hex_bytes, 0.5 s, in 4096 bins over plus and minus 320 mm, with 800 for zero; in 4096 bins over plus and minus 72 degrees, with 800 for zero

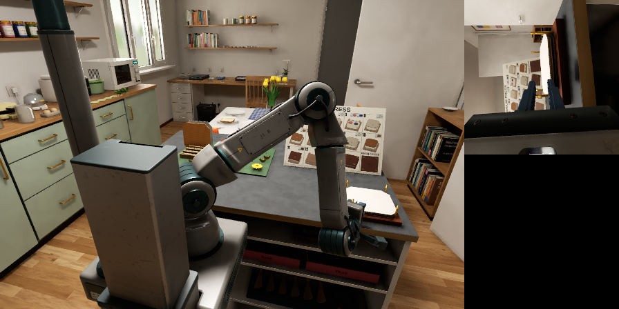R 405 501 671, 65 13 75, -4 99 -15, 20. Base. Camera 560, 0 42 91, 100 1 0

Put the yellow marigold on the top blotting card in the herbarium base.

80A77576E800800800D22800800800
